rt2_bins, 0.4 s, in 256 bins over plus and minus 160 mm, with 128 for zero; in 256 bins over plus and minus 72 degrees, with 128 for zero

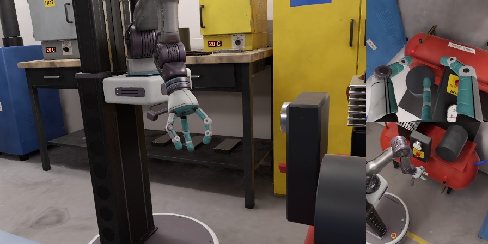R 330 -240 753, 38 -33 -86, 42 89 -16, 56, tips 0 -37 123, 29 17 123, -29 17 123. Camera 687 -909 998, -48 84 -25, 88 47 -7

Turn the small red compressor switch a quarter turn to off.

0 159 156 107 132 101 117 195 128 137 125 116 121 124 140 121 124
